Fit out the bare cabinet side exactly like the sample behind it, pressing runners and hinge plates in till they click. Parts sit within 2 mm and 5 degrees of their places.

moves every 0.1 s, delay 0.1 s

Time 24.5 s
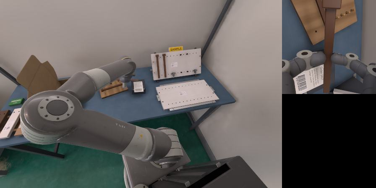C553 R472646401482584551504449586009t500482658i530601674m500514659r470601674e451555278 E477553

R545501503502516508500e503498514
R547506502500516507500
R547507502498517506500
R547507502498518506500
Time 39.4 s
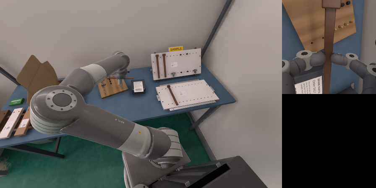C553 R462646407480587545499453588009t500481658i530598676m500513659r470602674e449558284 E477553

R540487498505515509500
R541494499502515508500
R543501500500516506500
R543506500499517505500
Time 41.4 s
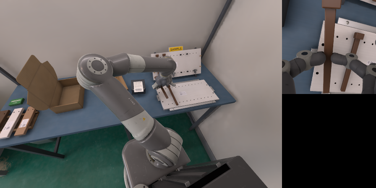C553 R544660392507597525593485533009t500482658i530598676m500513660r470602674e463560322 E477553

R520524487488510499500e506524530
R515523490490508499500e505521524
R509518494494504499500e503515516
R504511497498502500500e501509508
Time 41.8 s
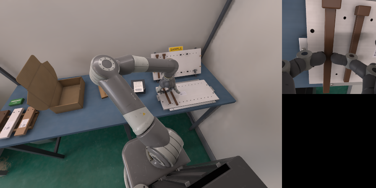C553 R553670386510599505597489521009t500482658i530598676m500514660r470602674e466570335 E477553

hold
R500501500
hold
hold
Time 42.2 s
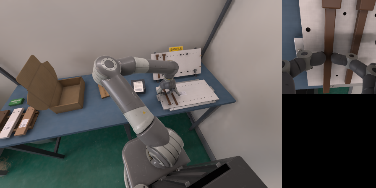C553 R554673385510599502598490519009t500482658i530598676m500514660r470602674e466572337 E477553

R499502500
R498505500500499499500
R499506501
R500505501
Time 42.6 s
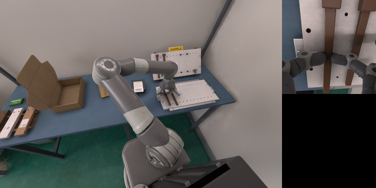C553 R554675385511599502597489520009t500482658i530598676m500514660r470602674e465573337 E477553

R500505500
R500505500
R500505500
R500505500
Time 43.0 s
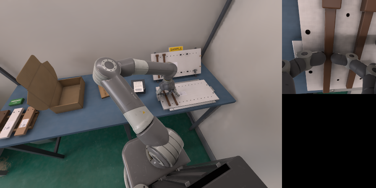C553 R554677386511599503597489520009t500482658i530598676m500514660r470602674e465574338 E477553

hold
hold
hold
Rt500515490m500480489r500505497
R499501500t500510493i500499500m500486493r500504497
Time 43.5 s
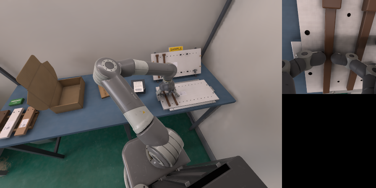C553 R554678385511599502597489520009t500482658i530598676m500514660r470602674e465575339 E477553

Rt500503498m500495498r500501499
Rt500499500i500501500m500501500r500499500
Rt500498500i500501500m500502500
R500501501t500496501m500503500r500504498
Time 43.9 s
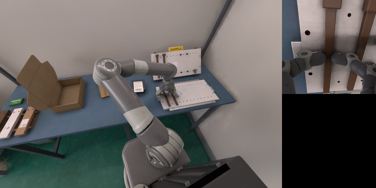C553 R554678385511599503597489520010t500481658i530598675m500515660r470597677e465575339 E477553

Rt500495500m500504500r500504498
Rt500497500i500513492m500505500r500516490
Ri500519488r500519487
R501499499i500519487m500502500r500513491
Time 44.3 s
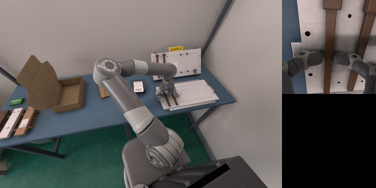C553 R554679386511599503597489520019t500477658i530604672m500519660r470606671e465575339 E477553

Ri500512491r500512491
R501499500500500501500i500509493r500509492
R501496499499500503500i500506495r500509492
R501492498498500506500t500504500i500504496m500496500r500507494
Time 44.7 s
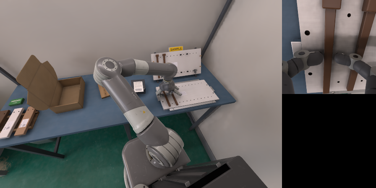C553 R554678385510600502597490520020t500477658i530622660m500520660r470618663e466575339 E477553

R502491497498500507500t500502500i500500499m500498499r500505495
R502494497499500506500t500503500i500501499m500497500r500505495
R501497499499500504500t500501500i500500501m500498499r500502498
R500499500i500497503r500498502
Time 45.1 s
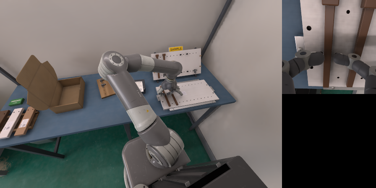C553 R554675384501600500598499520015t500480658i530624657m500518660r470623658e472569341 E477553

Ri500499500m500499500r500501499
Ri500499500m500499500r500498502
Rt500505500i500505495m500496501r500502498
hold
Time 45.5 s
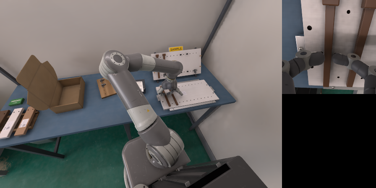C553 R554675384500600500598500520013t500480658i530618663m500516660r470623659e474568341 E477553

Rm500495500
Rt500504500m500495500
Rt500504500m500495500
Rt500504500m500495500
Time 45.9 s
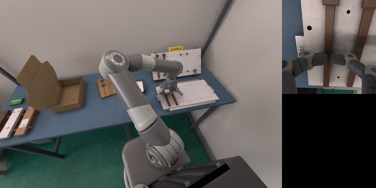C553 R554675384500600500598500520002t500485658i530619662m500510660r470624657e474568341 E477553

Rt500504500m500497500
R500501500t500501500m500499500
R500503500t500501499i500504496m500497498r500498502
R500506500i500503498r500495504
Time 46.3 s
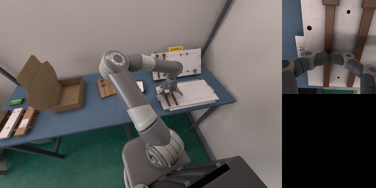C553 R554675384500600500598500520000t500488658i530619662m500508661r470624657e474568341 E477553

R500507500i500502498r500494505
R500506500i500502499r500494505
R500507499
R500509500i500498502r500497502
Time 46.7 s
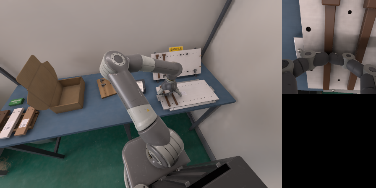C552 R554677385500600500598500520000t500488657i530621660m500508659r470618662e474569342 E477553

R500510500i500498501
R500512500r500499501
R500512500
Ri500497502
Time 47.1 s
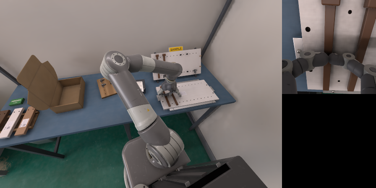C552 R554678385500600500598500520000t500487656i530618662m500508658r470616664e474570343 E477553

hold
hold
R500500500500500500500
R498487501501500500500e496494492
R489477504506500500500t500499501i500502499m500501501r500502498
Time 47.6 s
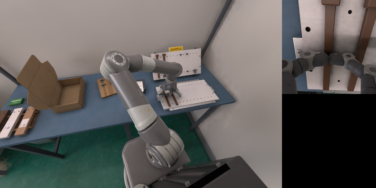C553 R554677384500600500598500520000t500487657i530615664m500508659r470616664e474569342 E477553

R478471508512500501500t500494500i500506495m500508500r500506495
R471474511516500501500t500491501i500508493m500512500r500509493
R469479512517500501500t500492500i500507494
R468483512518500502500e478491464
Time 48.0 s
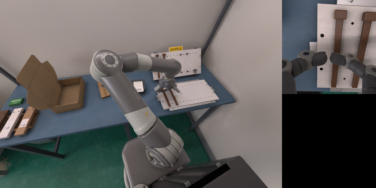C553 R546667388499599516598498520008t500483658i530620660m500514660r470621660e468562330 E477553

R467484513518500502500
R464485514518500502500
R459486515517500503500
R456488515515500504500
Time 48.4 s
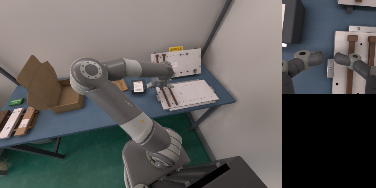C553 R531659395497591542598495519018t500478657i530625657m500520660r470625657e458560313 E477553

R453490516513499504500
R452494515509499504500
R451496514505499505500
R450496514502498505500
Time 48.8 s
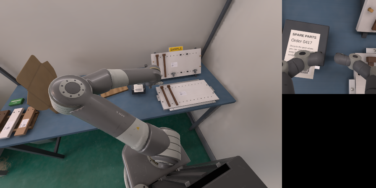C553 R510655402492581558598497519018t500478657i530625657m500520660r470625657e448564299 E477553

R450495513501498505500
R451493513501498505500e491509483
R451490513500499504500e491511484
R451489513499499502500
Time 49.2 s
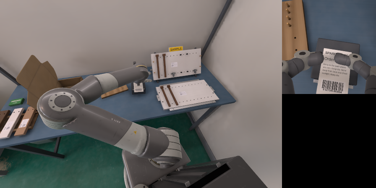C553 R488652408485579560598503521018t500478657i530625657m500520660r470625657e443569290 E477553

R451491513497499500500
R451498515493500498500
R452505517488500496500e493516512
R455511517486500494500
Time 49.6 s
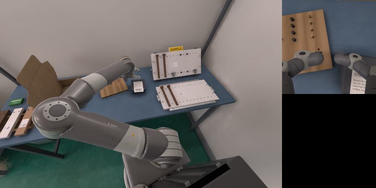C552 R466649414485582555598505521018t500478657i530625657m500520660r470625657e440573287 E477553

R460515515485500493500
R465516514484501492500
R468517513484501492500
R470519513485500493500
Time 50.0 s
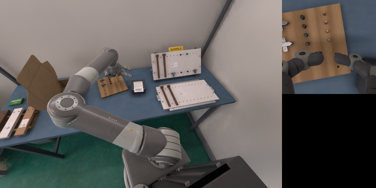C553 R448655420495594534598498519018t500478657i530625657m500520660r470625657e439582299 E477553

R471518512486500493500
R475519511487501494500
R477520510489500495500
R481520509491500496500
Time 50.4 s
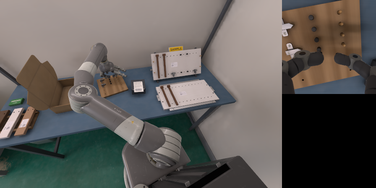C553 R436664425507599513598491518018t500478657i530625657m500520660r470625657e443591318 E477553

R487517505494500498500
R493513502497500499500
R497506500499499500500
R499501500
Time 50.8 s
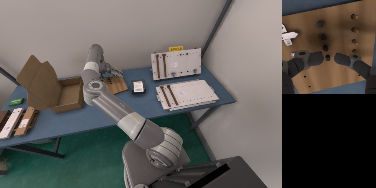C553 R430671427513599502597487519018t500478657i530625657m500520660r470625657e448599330 E477553

hold
hold
hold
R499504500
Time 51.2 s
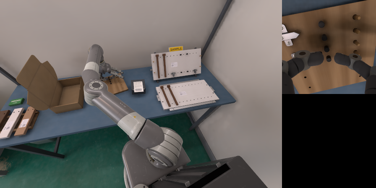C553 R430672427512599502597488520018t500478657i530625657m500520660r470625657e448599330 E477553

R500509500
R500513500
R500514500e497511499
R500512500
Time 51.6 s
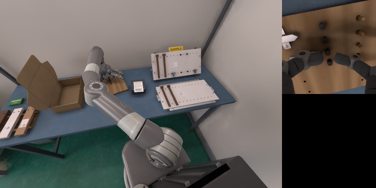C553 R430676427512599502597488520018t500478657i530625657m500520660r470625657e447601330 E477553

R500509500
R500505500
hold
hold
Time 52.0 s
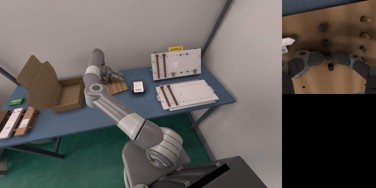C553 R430680427512599502597488520018t500478657i530625657m500520660r470625657e447604330 E477553

Rt500505501m500496500
Rm500495500
hold
Rt500504500m500495500
R501500500m500495500
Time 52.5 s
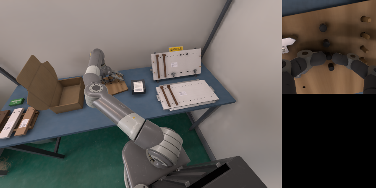C553 R430679427512599502597488520010t500483658i530625657m500515660r470625657e447604330 E477553

Rt500500499i500499501m500497498
Rt500504496i500494505m500491494r500497503
Rt500509494i500493506m500485490r500493506
Rt500510494i500492506m500484490r500492507
R500500500t500511494i500492506m500484491r500492506
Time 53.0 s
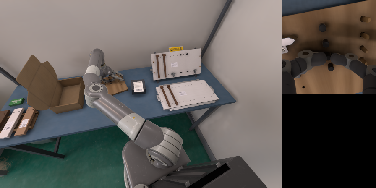C553 R430680427512599502597488520006t500484657i530620660m500513658r470622660e447604330 E477553

Ri500492506r500492506
Ri500492505r500492506
Ri500492505r500492505
R500499500i500492505r500494504
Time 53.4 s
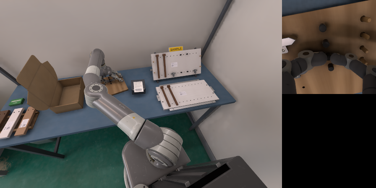C553 R430680427512599502597488520005t500484657i530611667m500512659r470612667e447604330 E477553

R500493500i500492505
R502486500501500501500i500492505r500496502
R512477502506500503500i500492504
R522472505511500505500
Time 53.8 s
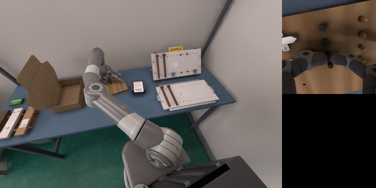C553 R430677427511599503597488519005t500484657i530601673m500512659r470605672e447602329 E477553

R527472505515500507500r500496502
R531476506516501508500
R532478506517501508500i500498501r500496502e492480470
R534479507517501507500e494484473
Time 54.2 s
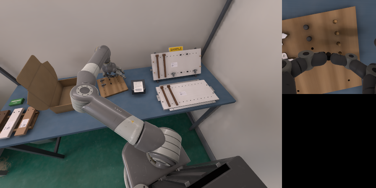C553 R441665430501597523598495517005t500484657i530596676m500512659r470600674e442590316 E477553

R536481506517501507500r500497501e497484477
R540482505517501507500e500482481
R547485503515502506500r500497501e503482487
R551487500513502504500e505483493
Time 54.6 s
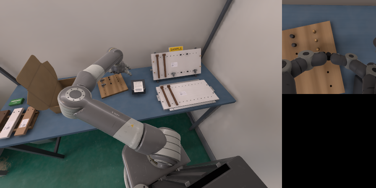C553 R457656433490588547599502516005t500484657i530594677m500512659r470597675e441582306 E477553

R552491498510503502500e507485499
R552494496508503501500e507488504
R552497495505503500500e508491509
R553500493503504499500e508493512
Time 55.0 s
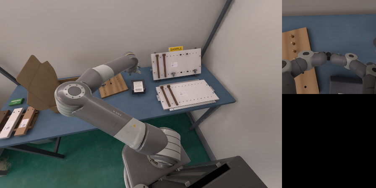C553 R480651433488578561599504513005t500484657i530594677m500512659r470595676e444575305 E477553

R552502491501504498500e509494513
R551503491500505497500
R551503491499505497500
R551503491499504497500
